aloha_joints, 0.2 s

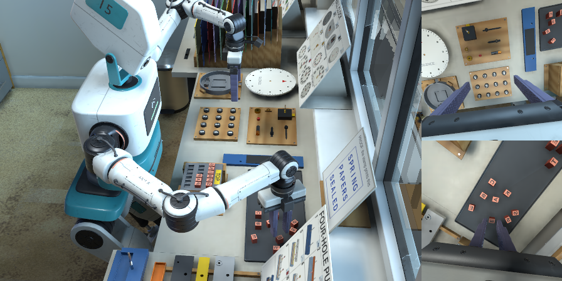R joints 85 38 -81 77 -95 94 -80, 553 -250 817, 0 0 -100, 89 46 0, 28. L joints 140 65 -125 115 113 -93 44, 380 320 947, 0 0 -100, 0 -100 0, 128. Torso joints 252. Base. Camera 518 -1254 1958, -12 77 -62, 99 12 -5
[2.452, 1.132, -2.180, 2.003, 1.966, -1.621, 0.771, 1.00, 1.478, 0.669, -1.419, 1.336, -1.663, 1.646, -1.393, 0.22, 0.252, 0.000, 0.000, 0.000]

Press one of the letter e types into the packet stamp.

[2.452, 1.132, -2.180, 2.003, 1.966, -1.622, 0.771, 1.00, 1.468, 0.668, -1.422, 1.337, -1.666, 1.635, -1.394, 0.22, 0.252, 0.000, 0.000, 0.000]
